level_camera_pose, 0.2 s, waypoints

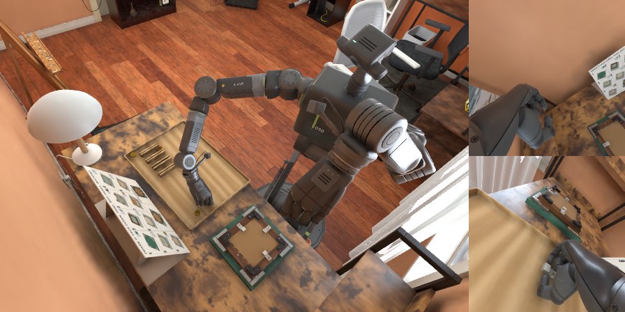R -39 1143 585, 0 100 0, 66 0 -76, 14, tips 17 27 106, 17 68 108, 7 43 74, -10 40 66, -22 39 60. L 174 524 259, 0 100 0, 75 0 66, 6, tips 17 -32 106, 18 -62 108, 6 -43 74, -10 -41 66, -22 -39 59. Base. Camera 1145, 7 81 59, 100 -8 0
R490786396500600500566500424014t500500500i500500500m500500500r500500500l500500500 L544631315500600500575500566006t500500500i500500500m500500500r500500500l500500500 B500500500

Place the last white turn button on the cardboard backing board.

R490786396500600500566500424006t500505500i500495500 L544631315501600499575500567006t500500501r500499500
